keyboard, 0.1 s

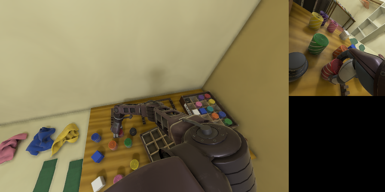R -181 718 232, 0 100 0, -35 0 -94, 43, tips 13 12 105, 20 67 105, 5 67 105, -8 34 55, -18 33 50. Base. Camera 1586, 0 78 63, 100 0 0

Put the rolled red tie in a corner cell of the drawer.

> x6 thumb 0 2 0 middle 0 -1 0 ring 0 0 -1
